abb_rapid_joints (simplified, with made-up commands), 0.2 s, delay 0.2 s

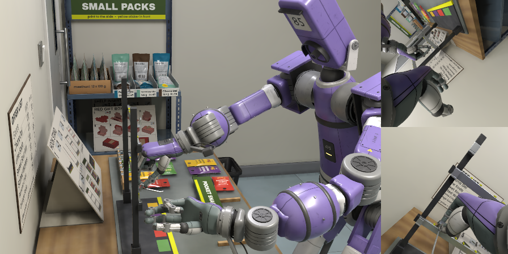R joints 89 4 -61 72 1 -84 66, 689 2 218, 40 -12 -91, 88 -24 42, 0, tips 16 37 124, 16 58 125, 7 45 63, -10 43 56. L joints 90 39 -71 42 -4 43 -22, 766 267 252, 99 -11 11, 10 99 11, 40, tips 15 -19 125, 24 -74 125, 7 -74 125, -10 -40 66. Torso joints 469. Base. Camera 1111 1102 757, -43 -85 -31, -89 45 2
T_ROB_R: MoveAbsJ [88.8,3.7,-60.6,72.4,0.8,-84.4,66.4], v10, fine, tool0;
T_ROB_R: g_MoveTo 0.0;
T_ROB_R: Set_thumb [15.8,37.3,124.2];
T_ROB_R: Set_index [16.1,58.2,124.9];
T_ROB_R: Set_middle [6.6,45.0,62.7];
T_ROB_R: Set_ring [-9.9,43.3,55.6];
T_ROB_L: MoveAbsJ [90.4,39.2,-70.8,42.1,-3.8,42.8,-22.5], v10, fine, tool0;
T_ROB_L: g_MoveTo 40.2;
T_ROB_L: Set_thumb [14.8,-18.9,124.7];
T_ROB_L: Set_index [24.2,-73.8,125.2];
T_ROB_L: Set_middle [6.6,-74.3,125.4];
T_ROB_L: Set_ring [-10.0,-40.3,66.0];
Set_torso [469.4];
Set_base [0.0,0.0,0.0];

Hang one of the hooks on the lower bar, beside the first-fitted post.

T_ROB_R: MoveAbsJ [88.3,3.6,-60.7,72.1,-0.1,-84.3,67.5], v20, fine, tool0;
T_ROB_R: g_MoveTo 0.4;
T_ROB_R: Set_thumb [17.4,48.1,120.7];
T_ROB_R: Set_index [17.8,48.3,121.7];
T_ROB_R: Set_middle [6.6,45.0,63.4];
T_ROB_R: Set_ring [-9.9,42.8,56.0];
T_ROB_L: g_MoveTo 40.3;
T_ROB_L: Set_thumb [14.1,-19.2,124.4];
T_ROB_L: Set_middle [6.7,-74.5,125.4];
T_ROB_L: Set_ring [-10.0,-40.3,66.1];
Set_base [-0.1,-0.1,0.0];
